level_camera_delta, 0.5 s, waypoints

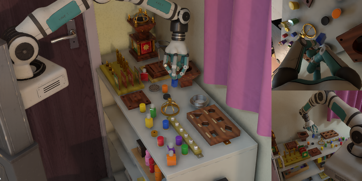R 95 989 1591, -13 92 -38, 98 17 7, 14, tips 0 -14 146, -21 7 88, -10 -13 112, -7 13 147, -39 -13 146. Base. Camera 1115, -4 55 83, 100 8 0

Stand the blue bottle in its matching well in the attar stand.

R567511426491431499486t500506497i501499506m499497493r503491495l500500500
